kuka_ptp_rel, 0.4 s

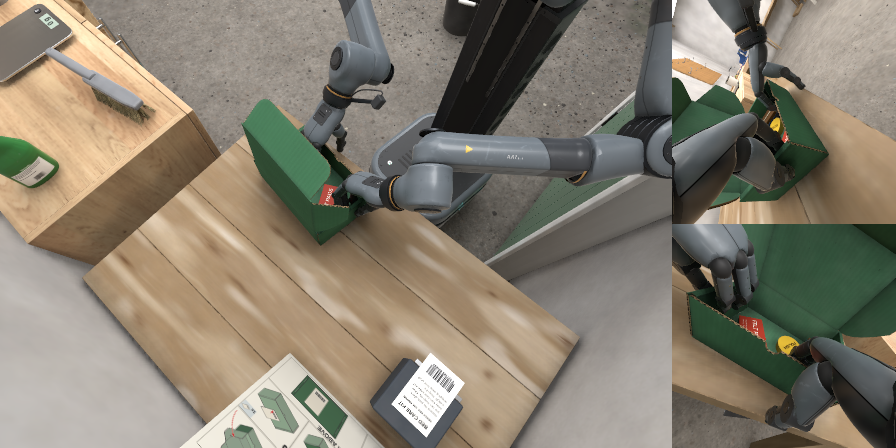R joints 21 31 -57 104 4 -66 72, 523 -39 22, -1 14 -99, 100 -2 -1, 52, tips 17 12 124, 27 81 125, 6 80 124, -16 81 121. L joints 29 48 -45 102 70 -47 -54, 575 117 55, 35 -1 -94, -5 100 -3, 4, tips 17 -37 123, 24 -56 125, 6 -58 124, -14 -61 120. Torso joints 710. Base. Camera 783 318 754, -20 -27 -94, -76 65 -2

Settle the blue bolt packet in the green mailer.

R: PTP_REL {A1 -0.43, A2 0.07, A3 -0.12, A4 0.61, A5 -0.43, A6 -0.30, A7 0.18}
R: GRIP(52.6)
L: PTP_REL {A1 -0.03, A2 0.03, A3 0.01, A4 0.05, A5 -0.02, A6 0.01, A7 0.02}
L: GRIP(0.0)
L: SET_thumb({thumb_x -1.5, thumb_y 0.2, thumb_z 1.1})
